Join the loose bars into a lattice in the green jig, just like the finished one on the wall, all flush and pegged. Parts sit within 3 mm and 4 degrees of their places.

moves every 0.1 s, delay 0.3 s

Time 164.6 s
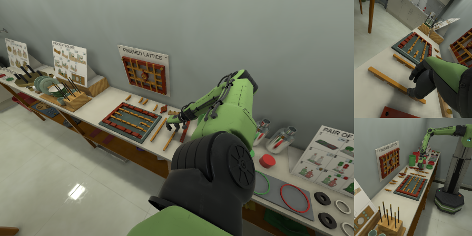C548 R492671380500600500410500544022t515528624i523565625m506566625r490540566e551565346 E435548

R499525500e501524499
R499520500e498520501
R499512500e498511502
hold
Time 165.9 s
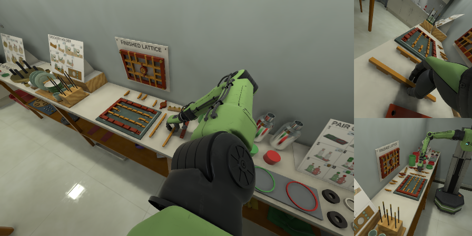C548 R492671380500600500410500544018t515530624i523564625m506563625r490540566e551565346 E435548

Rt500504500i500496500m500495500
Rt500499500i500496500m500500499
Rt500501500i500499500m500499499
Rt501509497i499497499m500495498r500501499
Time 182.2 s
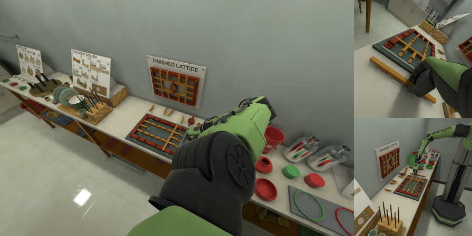C548 R524689371500600499408500539007t515535624i523557626m506556625r490540559e567580331 E435548

Rr500498502
hold
hold
hold
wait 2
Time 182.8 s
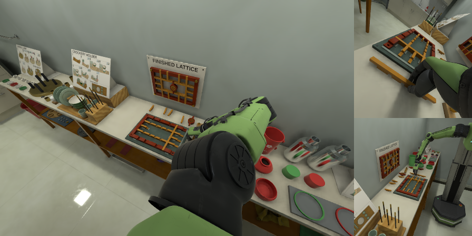C548 R524689371500600499408500539007t515535624i523557626m506557625r490537562e567580331 E435548

hold
R500498500
R500491500e500491500
R500482500e500482501
R500476499e500476501
R500475498e500475501
R500479499e501479499
R500487500e501488498
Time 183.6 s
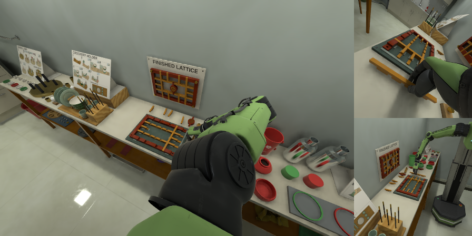C548 R523689371500600499408500539007t515535624i523557626m506557625r490537562e567580331 E435548

R500496500
hold
hold
hold
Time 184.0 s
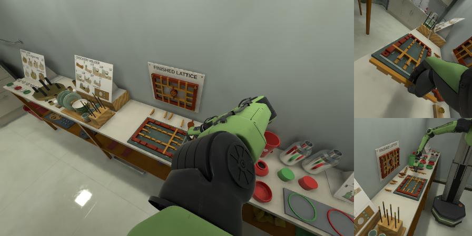C548 R524689371500600499408500539007t515535624i523557626m506557625r490537562e567580331 E435548

hold
B503500500
B511500500
B523500500
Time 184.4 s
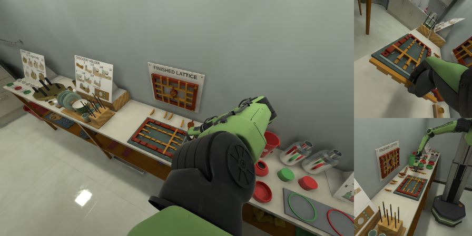C548 R524689371500600499408500539007t515535624i523557626m506557625r490537562e567580331 E435548

R498500501500500499500 B535500500
B546500500
B555500500
B561500500
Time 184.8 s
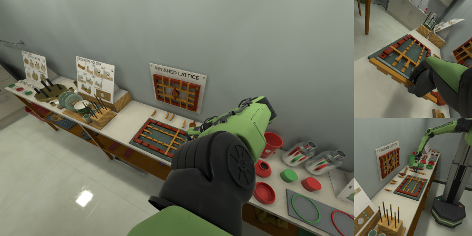C548 R523689372499600499408500539007t515535624i523557626m506556625r490537562e567580331 E435548

B565500500
B567500500
B566500500
R499500500 B562500500
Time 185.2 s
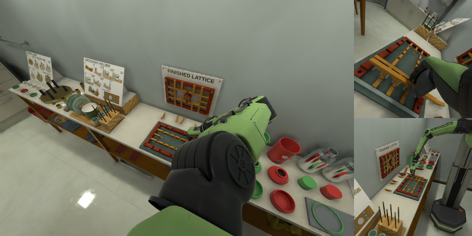C548 R524689371500600499408501539007t515535624i523557626m506557625r490537562e570580330 E435548

B556500500
B549500500
B539500500
B527500500
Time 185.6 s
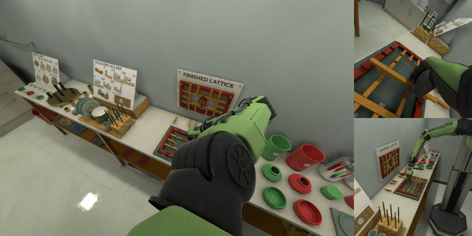C549 R524689371501600499408501539007t515535624i523557626m506557625r490537562e570580329 E435548

B515500501
hold
hold
hold
